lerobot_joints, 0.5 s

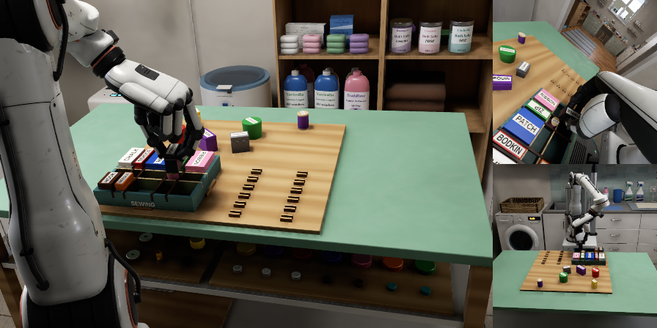R joints -25 1 110 -67 102 87, 498 56 118, 1 -1 -100, 10 -100 1, 20, tips 21 44 176, 34 85 178, 8 86 177, -14 59 80, -31 59 73. Torso joints 412. Base. Camera -332 -343 559, 84 26 -47, 25 -97 -8
{"j1.pos": -25.3, "j2.pos": 0.9, "j3.pos": 109.7, "j4.pos": -67.4, "j5.pos": 102.2, "j6.pos": 86.6, "grip.pos": 14, "thumb_x.pos": 21.3, "thumb_y.pos": 44.3, "thumb_z.pos": 176.1, "index_x.pos": 33.7, "index_y.pos": 84.7, "index_z.pos": 178.2, "middle_x.pos": 8.4, "middle_y.pos": 85.7, "middle_z.pos": 177.4, "ring_x.pos": -14.2, "ring_y.pos": 58.7, "ring_z.pos": 80.3, "little_x.pos": -31.0, "little_y.pos": 58.6, "little_z.pos": 73.1, "t1.pos": 411.9, "forward.pos": 0.0, "left.pos": 0.0, "turn_left.pos": 0.0}

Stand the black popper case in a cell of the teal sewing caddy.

{"j1.pos": -28.2, "j2.pos": 1.8, "j3.pos": 109.0, "j4.pos": -67.4, "j5.pos": 109.2, "j6.pos": 89.2, "grip.pos": 4, "thumb_x.pos": 22.5, "thumb_y.pos": 58.9, "thumb_z.pos": 172.2, "index_x.pos": 32.5, "index_y.pos": 76.7, "index_z.pos": 175.9, "middle_x.pos": 8.1, "middle_y.pos": 78.6, "middle_z.pos": 174.7, "ring_x.pos": -15.0, "ring_y.pos": 61.6, "ring_z.pos": 79.0, "little_x.pos": -30.7, "little_y.pos": 59.2, "little_z.pos": 72.6, "t1.pos": 411.9, "forward.pos": -0.1, "left.pos": 0.0, "turn_left.pos": 0.0}
